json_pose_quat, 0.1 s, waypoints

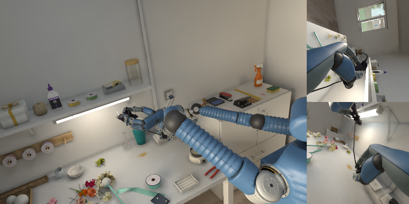R 840 333 124, 8 47 -88, 54 73 43, 28, tips 27 47 198, 37 100 199, 7 103 199, -22 97 194. L 782 579 445, 70 66 28, 57 -75 34, 25, tips 28 -50 197, 37 -104 200, 7 -97 200, -22 -90 192. Camera -441 898 1082, 84 -34 -43, -44 -89 -15
{"right": {"position": [0.840, 0.333, 0.124], "rotation": [0.030, -0.281, -0.928, -0.242], "gripper": 0.028, "thumb": [0.027, 0.047, 0.198], "index": [0.037, 0.100, 0.199], "middle": [0.007, 0.103, 0.199], "ring": [-0.022, 0.097, 0.194]}, "left": {"position": [0.782, 0.579, 0.445], "rotation": [0.158, -0.510, -0.317, -0.784], "gripper": 0.025, "thumb": [0.028, -0.050, 0.197], "index": [0.037, -0.104, 0.200], "middle": [0.007, -0.097, 0.200], "ring": [-0.022, -0.090, 0.192]}}

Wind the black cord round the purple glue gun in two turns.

{"right": {"position": [0.842, 0.330, 0.120], "rotation": [0.051, -0.291, -0.923, -0.247], "gripper": 0.014, "thumb": [0.027, 0.083, 0.186], "index": [0.037, 0.079, 0.193], "middle": [0.007, 0.090, 0.194]}, "left": {"position": [0.804, 0.575, 0.445], "rotation": [0.163, -0.536, -0.264, -0.785], "gripper": 0.010, "thumb": [0.030, -0.083, 0.185], "index": [0.037, -0.081, 0.192], "middle": [0.008, -0.085, 0.195], "ring": [-0.022, -0.088, 0.192]}}
